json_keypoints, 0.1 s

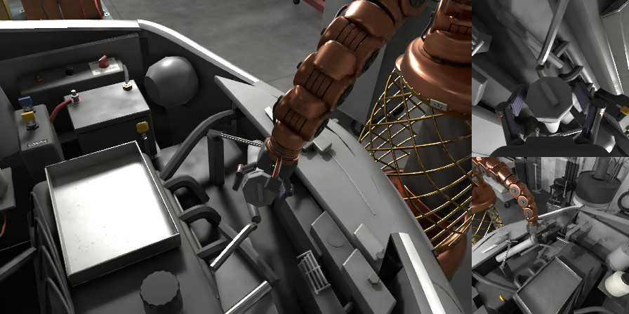R 741 156 214, 30 -13 -94, 75 -58 32, 86. Camera 1042 671 873, -32 -66 -68, -90 44 0
{"arm": {"points": [704.5, 172.6, 327.7, 701.3, 186.9, 197.4, 780.5, 126.1, 231.5]}}

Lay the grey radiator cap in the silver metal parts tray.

{"arm": {"points": [695.0, 185.3, 320.8, 706.9, 187.0, 190.2, 776.3, 123.8, 238.4]}}
